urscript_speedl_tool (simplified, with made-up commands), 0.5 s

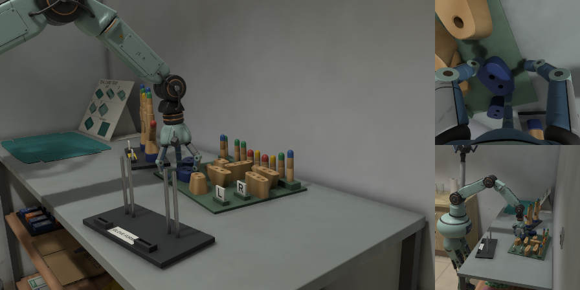R -123 334 1119, 6 100 4, -90 3 43, 79, tips 0 -52 147, 35 20 146, -43 27 147. Base. Camera 372, -1 22 97, 100 3 0

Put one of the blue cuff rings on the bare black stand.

speedl(in_tool([0.040, -0.031, -0.098, -0.02, 0.02, 0.44]), a=5)
rq_move(134)
set_thumb([0.000, 0.001, 0.000])
set_index([-0.003, -0.001, 0.001])
set_middle([0.004, -0.002, -0.001])
set_base([0.000, 0.000, 0.000])
